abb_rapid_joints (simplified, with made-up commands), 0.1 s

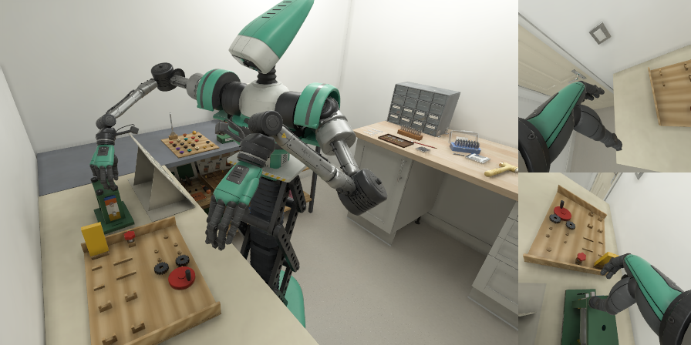R joints 37 100 -56 106 122 -41 -49, 385 -420 1065, -1 -1 -100, 76 65 -1, 49, tips 15 15 124, 24 79 125, 6 79 125, -10 40 66, -22 40 59. L joints 52 45 -27 114 47 -101 36, 495 226 1235, 0 0 -100, -100 0 0, 96, tips 15 12 123, 21 -106 124, 4 -106 125, -13 -107 122, -28 -104 102. Torso joints 417. Base. Camera 874 546 1631, -73 -48 -48, -55 83 2
T_ROB_R: MoveAbsJ [37.2,100.2,-56.4,106.3,121.5,-41.2,-49.5], v10, fine, tool0;
T_ROB_R: g_MoveTo 49.1;
T_ROB_R: Set_thumb [14.6,14.8,124.1];
T_ROB_R: Set_index [23.6,78.9,125.2];
T_ROB_R: Set_middle [5.9,78.9,125.0];
T_ROB_R: Set_ring [-9.8,40.2,65.6];
T_ROB_R: Set_little [-21.6,39.5,59.2];
T_ROB_L: MoveAbsJ [51.9,44.8,-27.3,113.8,47.5,-101.3,36.4], v10, fine, tool0;
T_ROB_L: g_MoveTo 96.0;
T_ROB_L: Set_thumb [15.0,12.0,123.1];
T_ROB_L: Set_index [21.1,-105.7,124.2];
T_ROB_L: Set_middle [4.0,-106.2,125.3];
T_ROB_L: Set_ring [-12.6,-106.9,121.5];
T_ROB_L: Set_little [-28.1,-104.4,102.2];
Set_torso [417.3];
Set_base [0.0,0.0,0.0];

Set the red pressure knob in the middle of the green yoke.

T_ROB_R: MoveAbsJ [39.4,91.9,-53.4,100.5,122.0,-54.3,-63.1], v400, fine, tool0;
T_ROB_R: g_MoveTo 49.8;
T_ROB_R: Set_thumb [14.5,14.4,124.1];
T_ROB_R: Set_index [23.6,79.2,125.1];
T_ROB_R: Set_middle [5.8,79.1,125.0];
T_ROB_R: Set_ring [-9.9,40.1,65.3];
T_ROB_R: Set_little [-21.4,39.5,58.6];
T_ROB_L: MoveAbsJ [51.8,44.9,-27.2,113.9,47.5,-101.3,36.4], v10, fine, tool0;
